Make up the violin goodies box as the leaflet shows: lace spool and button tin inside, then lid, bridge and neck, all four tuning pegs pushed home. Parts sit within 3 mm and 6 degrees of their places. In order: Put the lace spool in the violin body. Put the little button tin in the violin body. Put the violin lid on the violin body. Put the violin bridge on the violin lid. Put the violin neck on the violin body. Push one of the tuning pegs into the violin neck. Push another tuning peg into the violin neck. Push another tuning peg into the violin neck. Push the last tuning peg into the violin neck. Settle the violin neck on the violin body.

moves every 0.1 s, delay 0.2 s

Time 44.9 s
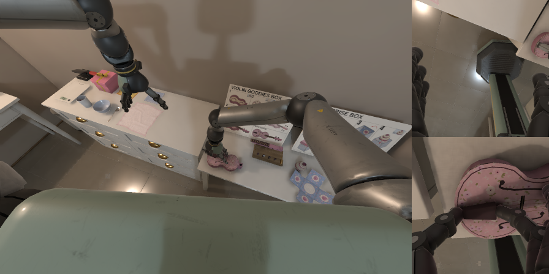C559 R514681329500600499595499469037t500470645i523578645m500525646r477587641e575571314 L444598345500600501600500494126t500576645i523426647m500426647r477426647e392506295

R499501498
R500501497
R501501497
R501501498
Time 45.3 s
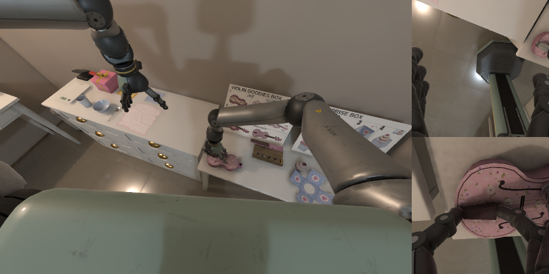C559 R513682329501600499595499468037t500470645i523578645m500525646r477587641e574572314 L444598345500600501600500494126t500576645i523426647m500426647r477426647e392506295

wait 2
Rt500507498m500491498
Rt500501500m500499500r500501500
Rt500499500m500501500
hold
Rt500499500m500501500
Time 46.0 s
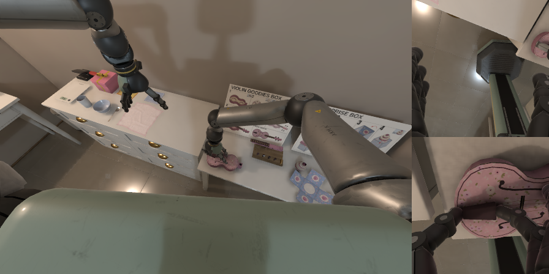C559 R513682329501600499595499469038t500470645i523578645m500526646r477587641e574572314 L444598345500600501600500494126t500576645i523426647m500426647r477426647e392506295

Rt500498500m500502500r500499501
Rt500496500m500504501r500500501
Rt500495500m500505501
hold
Rt500498500m500505501
